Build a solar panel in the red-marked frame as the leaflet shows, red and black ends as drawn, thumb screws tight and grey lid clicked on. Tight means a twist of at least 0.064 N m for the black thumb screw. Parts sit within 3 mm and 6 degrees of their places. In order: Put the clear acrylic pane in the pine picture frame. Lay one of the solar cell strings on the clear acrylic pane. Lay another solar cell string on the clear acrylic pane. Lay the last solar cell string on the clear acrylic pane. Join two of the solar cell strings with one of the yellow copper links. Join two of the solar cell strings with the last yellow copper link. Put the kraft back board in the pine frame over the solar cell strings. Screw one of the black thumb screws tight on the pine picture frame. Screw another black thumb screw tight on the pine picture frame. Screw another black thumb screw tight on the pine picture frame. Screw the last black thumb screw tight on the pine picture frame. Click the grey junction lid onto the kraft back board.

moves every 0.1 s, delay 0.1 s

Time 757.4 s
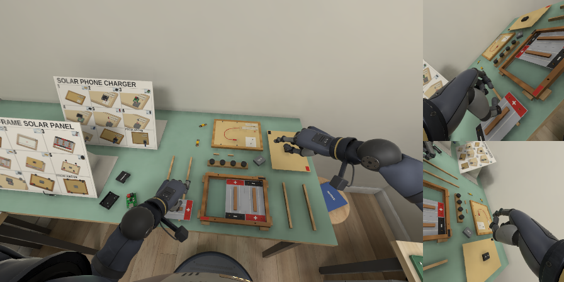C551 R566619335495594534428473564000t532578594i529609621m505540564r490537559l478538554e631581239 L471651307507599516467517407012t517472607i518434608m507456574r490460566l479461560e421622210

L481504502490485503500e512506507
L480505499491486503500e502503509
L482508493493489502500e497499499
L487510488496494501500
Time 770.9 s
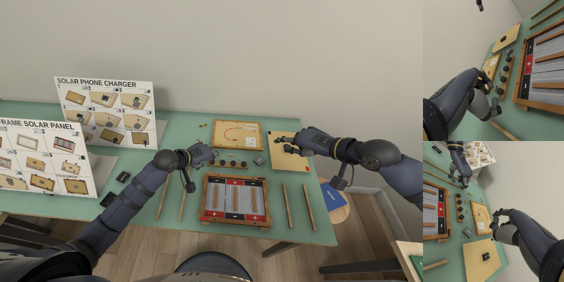C551 R566619335495594534428473564000t532578594i529609621m505540564r490537559l478538554e631581239 L492650344510595529420525445012t518472607i518433608m506456574r490460566l479461560e418626258

L492500526498483497500
L492501526497483498500
L492502525495483499500e520501513
L493503525493483499500e513498520
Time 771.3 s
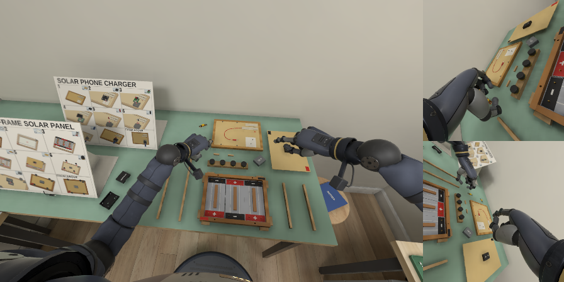C551 R566619335495594534428473564000t532578594i529609621m505540564r490537559l478538554e630581239 L488650356507596528440526424012t518472607i518433608m506456574r490460566l479461560e429628260

L493503525493484500500e509495524
L493504525492484500500e508493526
L493503525492484500500e508491527
L493503525492484500500e507489528
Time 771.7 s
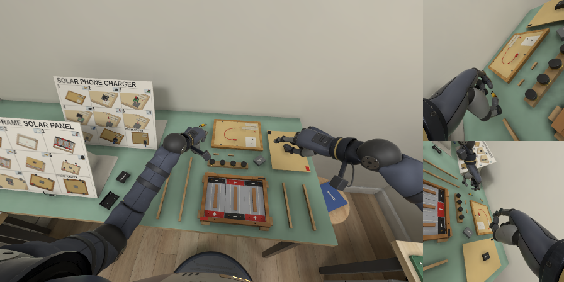C551 R566619335495594534428473564000t532578594i529609621m505540564r490537559l478538554e631581239 L485652367502598517462517409012t518472607i518433608m506456574r490460566l479461560e433625272

L492504524491485499500e507487529
L492504524491485499500e507485529
L493505522493486500500e504485527
L495506517495489500500e501487522
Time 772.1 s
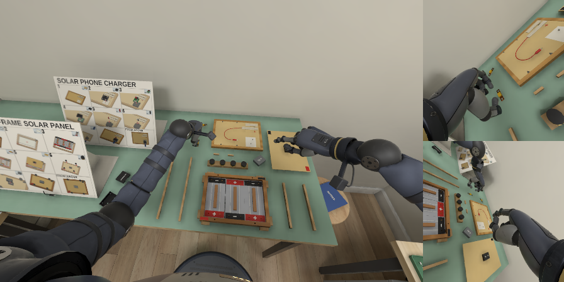C551 R566619335495594534428473564000t532578594i529609621m505540564r490537559l478538554e630581239 L481654376501600506481506402012t518472607i518433608m506456574r490460566l479461560e435620281

L496508510497493500500e498491514
L498509504e496495507
L499508500e496498502
hold
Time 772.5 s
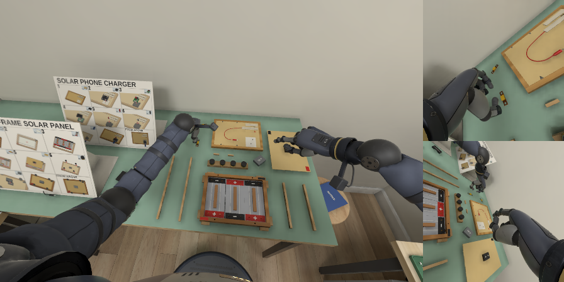C551 R566619335495594534428473564000t532578594i529609621m505540564r490537559l478538554e630581238 L480657381500600500492500400012t518472607i518433608m506456574r490460566l479461560e435616288

hold
hold
L501509498e496499501
L501517496499501500500e492498502
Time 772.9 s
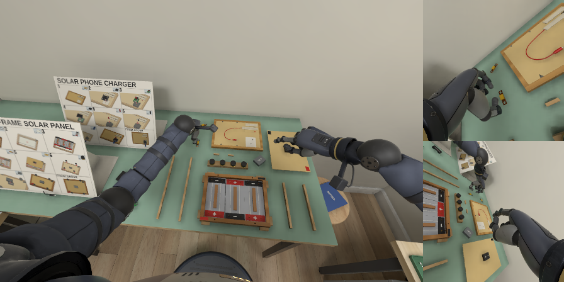C551 R566619335495594534428473564000t532578594i529609621m505540564r490537559l478538554e630581239 L480658381500600501492501400012t518472607i518433608m506456574r490460566l479461560e434616288

L500520497e495499501
L500517498
L500513499
L501509499
